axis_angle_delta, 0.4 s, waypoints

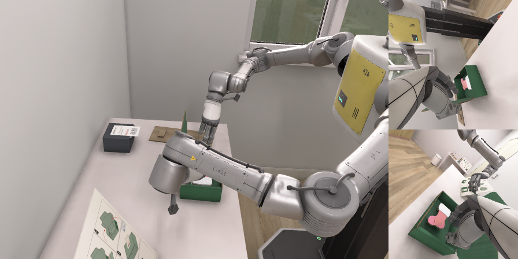R 581 -87 931, 20 7 -98, 12 99 9, 22, tips 15 32 134, 26 70 136, 7 70 135, -11 44 71. L 667 183 971, 34 -66 -67, 89 46 0, 22, tips 15 -32 134, 25 -70 135, 6 -69 135, -11 -71 132. Base. Camera 658 918 1598, -2 -85 -53, -100 -1 6

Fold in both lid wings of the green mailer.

right position: -0.2 -2.6 0.9; rotation: -0.07 -0.14 0.99 25.2; thumb: 0.0 0.0 0.0; index: 0.0 0.0 0.0; middle: 0.0 0.0 0.0; ring: 0.0 0.0 0.0
left position: 0.0 0.0 0.0; gripper: 2.2; thumb: 0.0 0.0 0.0; index: 0.0 0.0 0.0; middle: 0.0 0.0 0.0
